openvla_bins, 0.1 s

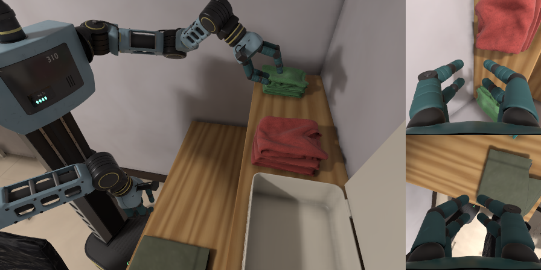R -176 213 691, 23 59 77, 5 78 -62, 12, tips 19 -14 131, 19 14 131, -19 14 131, -19 -14 131. L 199 -181 655, 75 59 29, -61 46 65, 32, tips 19 24 131, 19 -24 131, -19 -24 131, -19 24 131. Base. Camera 921, -5 -74 -67

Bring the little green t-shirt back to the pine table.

128 128 128 128 128 128 26 128 128 128 128 128 128 128 128 128 128 128 128 129 121 140 128 128 128 72 128 128 128 128 128 128 128 128 128 128 128 128 128 128 128
